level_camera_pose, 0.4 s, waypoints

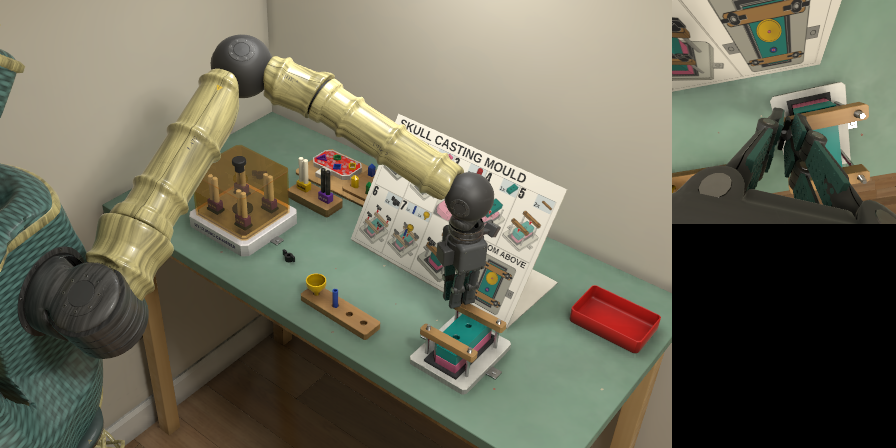R 237 1132 1268, 1 100 1, 35 0 -94, 13. Base. Camera 1230, 0 60 80, 100 0 0
R559783567501600501535500406013 B500500500

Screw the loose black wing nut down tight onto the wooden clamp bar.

R559783567501600501534501406030
